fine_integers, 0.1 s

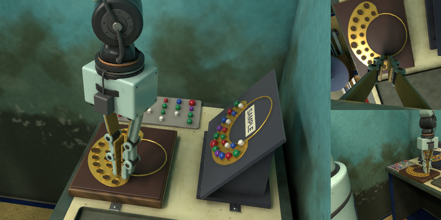R 762 163 60, 0 0 -100, 92 -38 0, 10. Camera 933 -467 639, -11 83 -55, 99 15 3
76197,16327,5957,-26126,-17443,25,1020

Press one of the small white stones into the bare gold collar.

76196,16330,5257,-26139,-17439,-29,0
